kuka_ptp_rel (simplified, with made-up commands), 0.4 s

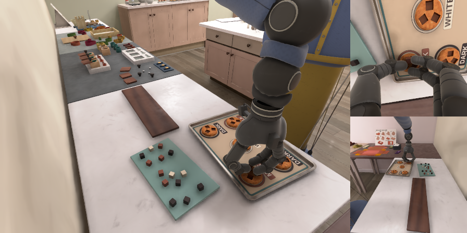R joints 99 11 -111 87 -71 10 23, 797 62 806, -1 0 -100, -81 59 1, 3, tips 0 -14 159, 15 14 160, -15 9 159. Torso joints 619. Camera 1164 145 1219, -60 -55 -58, -66 75 -5

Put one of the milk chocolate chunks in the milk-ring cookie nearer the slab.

PTP_REL {A1 -0.27, A2 -0.06, A3 -0.07, A4 -0.08, A5 0.13, A6 -0.23, A7 0.00}
GRIP(0.0)
